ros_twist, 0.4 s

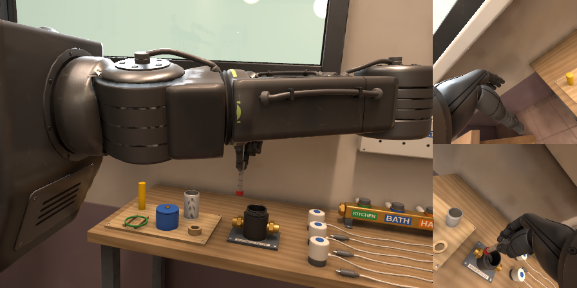R 496 -290 182, 0 0 -100, 99 -10 0, 3, tips 13 31 104, 20 44 105, 4 49 106, -8 36 48, -18 35 44. L 544 163 259, 0 0 -100, -100 0 0, 81, tips 13 10 103, 18 -89 104, 3 -90 105, -11 -90 102, -24 -88 86. Base. Camera -262 -338 387, 97 14 -20, 15 -99 5

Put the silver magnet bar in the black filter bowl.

right_twist: {linear: {x: 0.009, y: -0.058, z: -0.043}, angular: {x: 0.00, y: 0.00, z: 0.00}}
right_gripper: {position: 0.000}
right_thumb: {thumb_x: 0.000, thumb_y: 0.000, thumb_z: 0.000}
right_index: {index_x: 0.000, index_y: 0.000, index_z: 0.000}
right_middle: {middle_x: 0.000, middle_y: 0.000, middle_z: 0.000}
right_ring: {ring_x: 0.000, ring_y: 0.000, ring_z: 0.000}
right_little: {little_x: 0.000, little_y: 0.000, little_z: 0.000}
left_twist: {linear: {x: 0.000, y: 0.000, z: 0.000}, angular: {x: 0.00, y: 0.00, z: 0.00}}
left_gripper: {position: 0.081}
left_thumb: {thumb_x: 0.000, thumb_y: 0.000, thumb_z: 0.000}
left_index: {index_x: 0.000, index_y: 0.000, index_z: 0.000}
left_middle: {middle_x: 0.000, middle_y: 0.000, middle_z: 0.000}
left_ring: {ring_x: 0.000, ring_y: 0.000, ring_z: 0.000}
left_little: {little_x: 0.000, little_y: 0.000, little_z: 0.000}
cmd_vel: {linear: {x: 0.000, y: 0.000}, angular: {z: 0.000}}
